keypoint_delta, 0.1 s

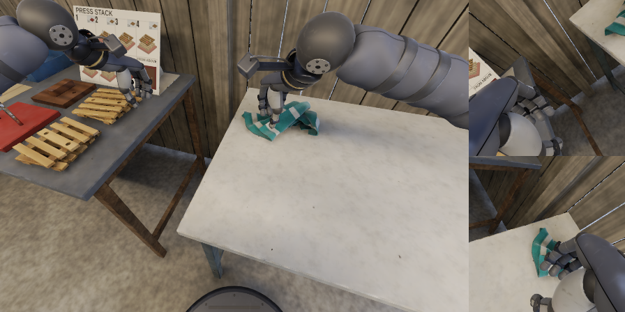R 84 295 387, 1 100 0, -23 1 97, 34, tips 15 23 124, 21 71 125, 4 71 125, -12 72 122, -27 74 109. L -251 293 464, 0 100 0, -33 0 -94, 31, tips 15 -24 125, 21 -69 126, 4 -69 125, -13 -70 121, -28 -71 109. Base. Head 0 49. Camera 486, 0 75 66, 100 0 0

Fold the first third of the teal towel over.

R500502505508500497496500503t500499500i500501500m500501500r500501500l500500500 L500500500t499500499i500500500m500500500r500500500l500500500 B500500500
